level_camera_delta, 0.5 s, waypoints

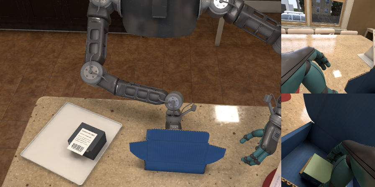R 125 1114 699, 1 100 -2, -7 -2 -100, 50, tips 14 7 124, 24 73 126, 6 73 124, -10 43 56. L 348 937 586, -64 77 6, 9 0 100, 63, tips 15 -8 124, 24 -85 125, 7 -86 125, -10 -40 66. Base. Camera 1150, -1 74 68, 100 2 0

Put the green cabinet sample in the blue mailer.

R499505502501500500519t500496500i500515499m500514500r500498506 L500500501t500500500i500500500m500500500r500500501 B500500500
